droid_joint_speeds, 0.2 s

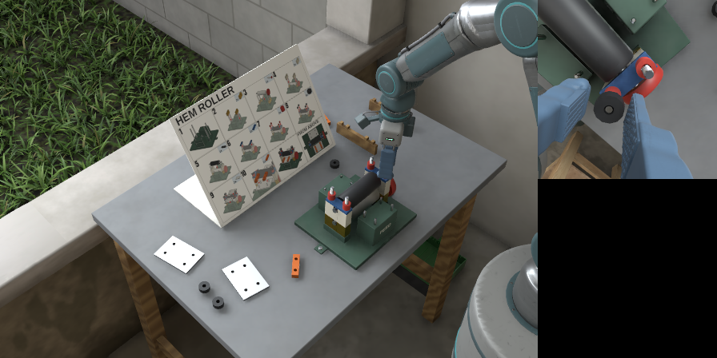R joints 4 24 117 0 38 140, 501 -32 154, 0 0 -100, 59 -81 0, 35. Torso joints 193. Base. Camera -177 817 1189, 56 -42 -72, -62 -78 -3

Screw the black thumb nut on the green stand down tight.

[-0.05, 0.03, -0.06, 0.04, 0.02, -2.16, 0.61, 0.000, 0.000, 0.000, 0.00]
